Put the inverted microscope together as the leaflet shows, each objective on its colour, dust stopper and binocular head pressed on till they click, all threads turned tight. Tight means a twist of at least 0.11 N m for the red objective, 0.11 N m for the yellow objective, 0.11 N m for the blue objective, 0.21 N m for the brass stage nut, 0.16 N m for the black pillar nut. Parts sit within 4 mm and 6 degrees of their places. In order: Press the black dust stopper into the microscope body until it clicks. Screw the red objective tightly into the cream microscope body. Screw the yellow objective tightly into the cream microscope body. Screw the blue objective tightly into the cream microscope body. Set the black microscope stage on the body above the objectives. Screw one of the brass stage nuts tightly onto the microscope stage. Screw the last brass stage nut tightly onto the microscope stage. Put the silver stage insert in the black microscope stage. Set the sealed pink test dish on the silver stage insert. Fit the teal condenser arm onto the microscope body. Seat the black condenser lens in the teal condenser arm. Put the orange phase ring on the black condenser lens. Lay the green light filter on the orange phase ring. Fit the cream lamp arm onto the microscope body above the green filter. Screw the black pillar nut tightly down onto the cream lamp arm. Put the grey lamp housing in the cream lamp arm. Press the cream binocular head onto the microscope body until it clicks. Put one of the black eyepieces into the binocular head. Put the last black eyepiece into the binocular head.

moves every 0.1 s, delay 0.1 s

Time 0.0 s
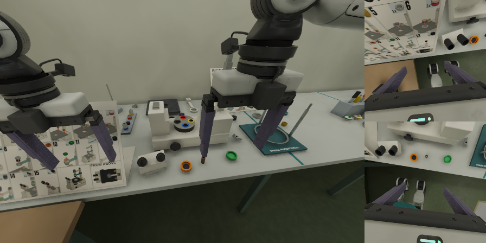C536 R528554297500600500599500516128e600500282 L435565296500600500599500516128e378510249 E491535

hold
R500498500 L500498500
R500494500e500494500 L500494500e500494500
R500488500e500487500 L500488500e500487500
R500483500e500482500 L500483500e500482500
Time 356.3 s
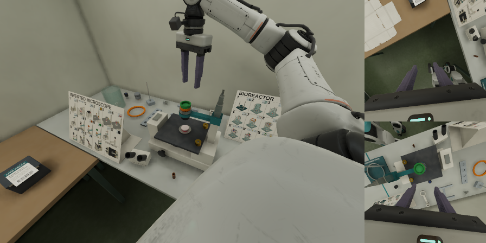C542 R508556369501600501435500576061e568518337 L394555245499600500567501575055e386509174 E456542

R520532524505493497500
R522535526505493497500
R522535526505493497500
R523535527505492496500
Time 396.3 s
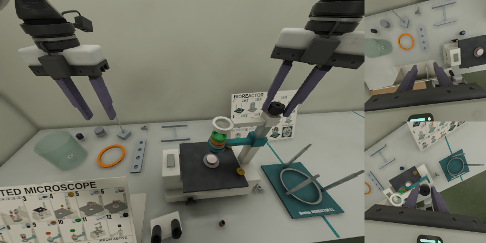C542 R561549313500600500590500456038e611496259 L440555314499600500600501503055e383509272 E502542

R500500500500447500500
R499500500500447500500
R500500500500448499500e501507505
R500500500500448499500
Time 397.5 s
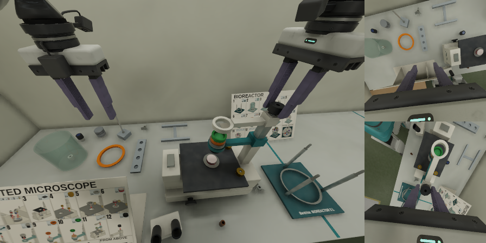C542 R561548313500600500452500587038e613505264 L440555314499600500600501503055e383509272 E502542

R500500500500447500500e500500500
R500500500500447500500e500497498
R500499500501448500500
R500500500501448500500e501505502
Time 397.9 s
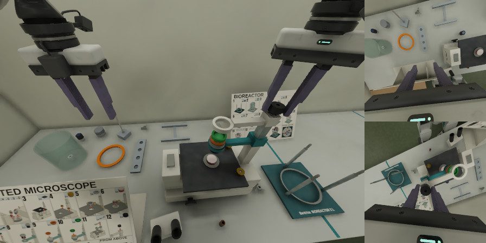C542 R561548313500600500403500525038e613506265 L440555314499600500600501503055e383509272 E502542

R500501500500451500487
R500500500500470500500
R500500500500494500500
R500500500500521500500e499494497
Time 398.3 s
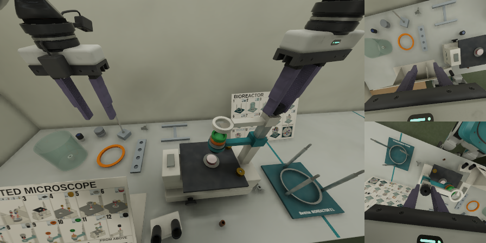C542 R561548313500600500405500470038e613507265 L440555314499600500600501503055e383509272 E502542

R501500500500543500500e499486492
R501500500500552500500e498485492
R501500500500553500493
R501500500500553500504e499492495
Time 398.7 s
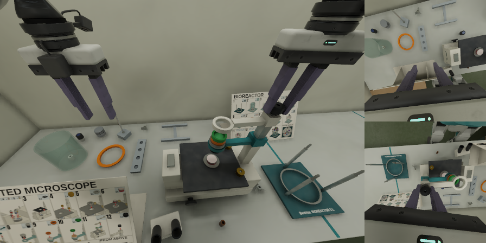C542 R561548313500600500403500522032e613503263 L440555315499600500600501503055e383509272 E502542

R501500500500553500500
R501500500500553500500e498491495
R501500500500553500500
R501500500500553500500e498491495
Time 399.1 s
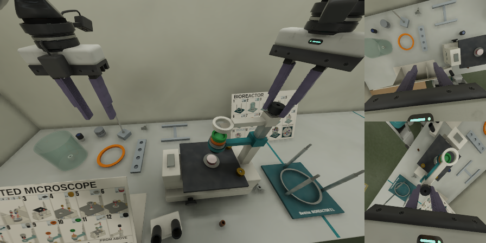C542 R561548313500600500449500586032e612499261 L440555314499600500600501503055e383509272 E502542

R501500500500553500500
R501500500500553500500e498491494
R501500500500553500500
R501500500500553500500e497491494
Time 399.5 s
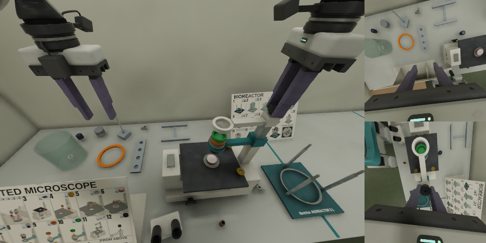C542 R561549313500600500527500596032e611496259 L440555314499600500600501503055e383509272 E502542

R501500500500552500500
R501500499500552500500
R501500499500553500500
R501500499500553500500
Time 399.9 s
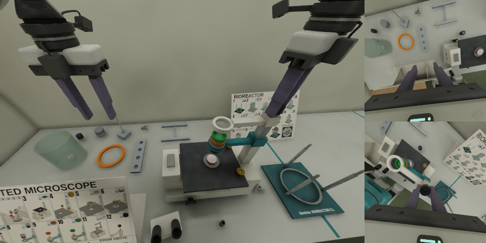C542 R561549313500600500588500547032e610492257 L440555314499600500600501503055e383509272 E502542

R501500499500553500500e495489493
R501500499500552500500
R501500499500552500500e498495497
R501500499500553500500e501501500
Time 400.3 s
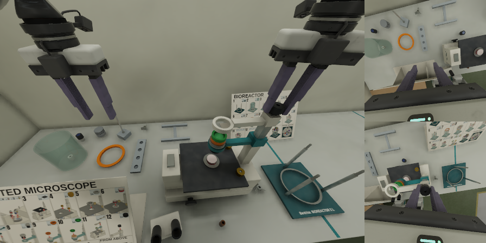C542 R561549313500600500595500468032e608488255 L440555314499600500600501503055e383509272 E502542

R501500499500553500500
R501500499500552500500e501501500
R500500499500552500500
R500499500500553500500e500500500
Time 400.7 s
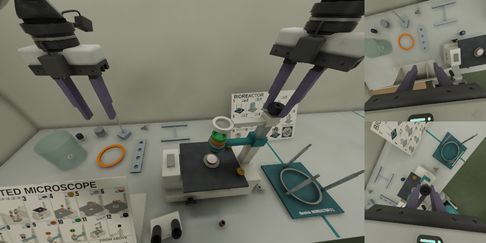C542 R561549313500600500542500409032e608488254 L440555314499600500600501503055e383509272 E502542

R500499500500549500500
R500499500500530500500
R500499500500510500500
R500499500500502500500
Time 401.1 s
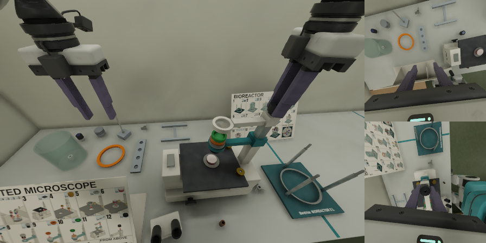C542 R561549313500600500477500403032e607487254 L440555314499600500600501503055e383509272 E502542

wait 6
R500498500
hold
hold
R500498500500500500510
R500498500500496500506
R500498500500477500500
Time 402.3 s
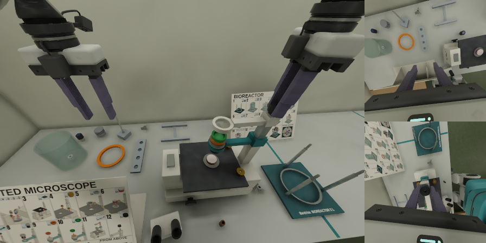C542 R561549313500600500476500403032e607487254 L440555314499600500600501503055e383509272 E502542

R500498500500457500500
R500499500500449500500e505509505
R500501500500448500500
R500501499500447500500
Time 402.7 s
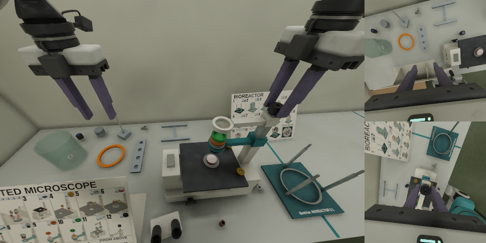C542 R561548313500600500529500404038e609491256 L440555314499600500600501503055e383509272 E502542

R500501500500447500500e503509505
R500500500500447500500
R500500500500448499500
R501501500500448499500e502508506
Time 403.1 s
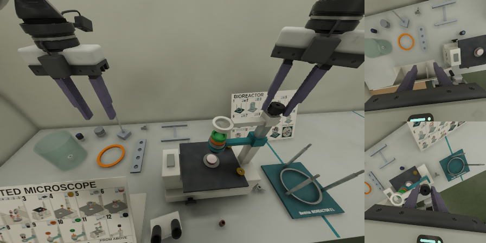C542 R561548313500600500590501456038e611495258 L440555314499600500600501503055e383509272 E502542

R500500500500447500500
R500500500500447500500e502507504
R500500500500448500500
R500500500500448499500
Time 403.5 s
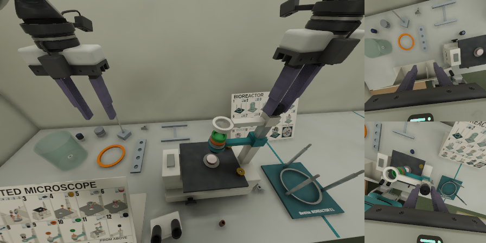C542 R561548313500600500594500535038e612499260 L440555314499600500600501503055e383509272 E502542

R500500500500447499500e501507505
R500500500500447500500
R500500500500448500500e501506503
R500500500500448500500
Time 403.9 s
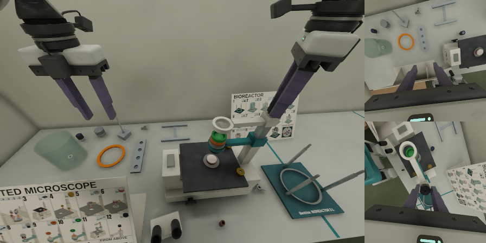C542 R561548313500600500539500592038e613503263 L440555314499600500600501503055e383509272 E502542

R500500500500447500500
R500500500500447500500e500506504
R500500500500448500500e499497499
R499500500500448500500
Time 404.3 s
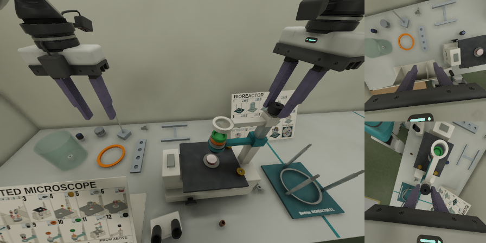C542 R561548313500600500451500587038e613505264 L440555314499600500600501503055e383509272 E502542

R500500500500447500500e500502502
R500501500500447500500e500497498
R500500500501448500500
R500499499501448500500e500503502
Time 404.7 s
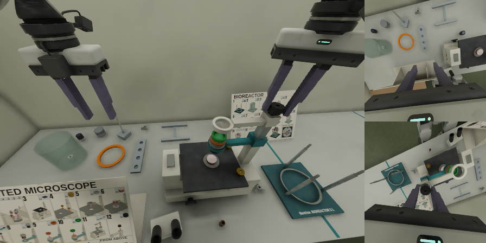C542 R561548313500600499406500535038e613505264 L440555314499600500600501503055e383509271 E502542

R500500500500451500487
R500500500500470500500
R500500500500494500500
R500500500500521500500e500495497
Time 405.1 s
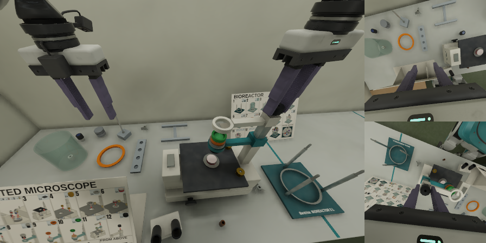C542 R561548313500600500405500470038e613507265 L440555314499600500600501503055e383509272 E502542

R500500500500543500500
R501500501500552500500
R501500501500552500500e499492495
R501500500500552500500
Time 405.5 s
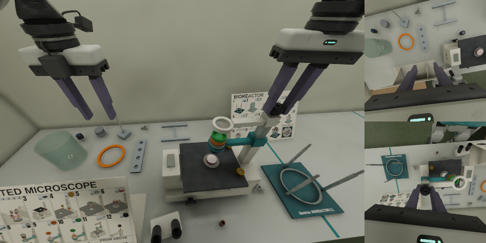C542 R561548313500600500403500523032e613505264 L440555314499600500600501503055e383509272 E502542

R501500500500553500500
R501500500500553500500e499491495
R501500500500553500500
R501500500500553500500
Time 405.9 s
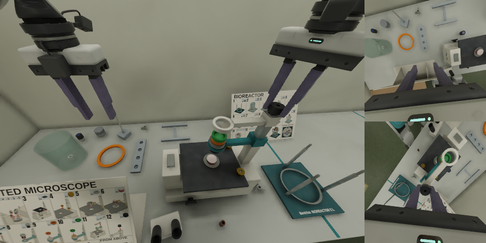C542 R561548313500600500449500586032e613501262 L440555314499600500600501503055e383509272 E502542

R501500500500553500500e498491494
R501500500500553500500
R501500500500553500500e498491494
R501500500500552500500
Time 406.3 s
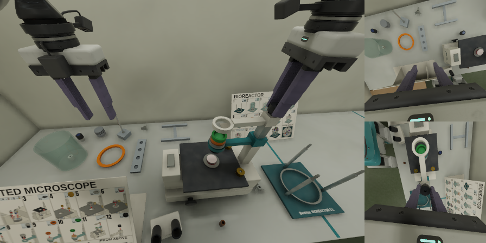C542 R561548313500600500528500596032e612498260 L440555314499600500600501503055e383509272 E502542

R501500500500552500500e497491494
R501500499500553500500
R501500499500553500500e497490494
R501500499500553500500
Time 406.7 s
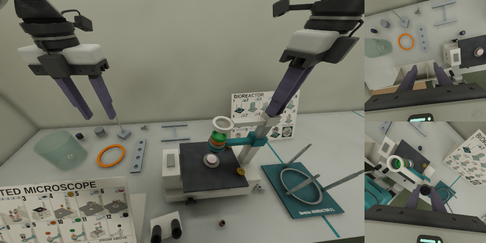C542 R561548313500600500593500537032e610492257 L440555314499600500600501503055e383509271 E502542

R501500499500553500500e496490494
R501500499500552500500
R501500499500552500500e494489493
R501500499500553500500e497494496
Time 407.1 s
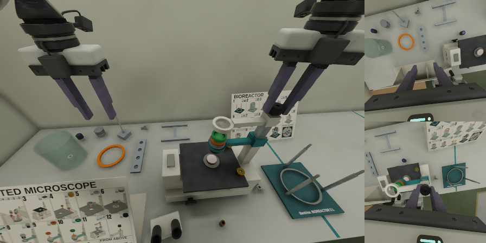C542 R561548313500600500595500468032e609490255 L440555314499600500600501503055e383509272 E502542

R500499499500553500500e500499499
R500499499500552500500e501501501
R500499499500552500500
R500499500500553500500e500500500
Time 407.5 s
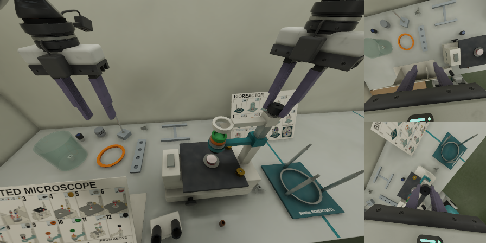C542 R561548313500600500542500409032e608488255 L440555314499600500600501503055e383509271 E502542

R500499500500549500500
R500499500500530500500
R500499500500511500500
hold
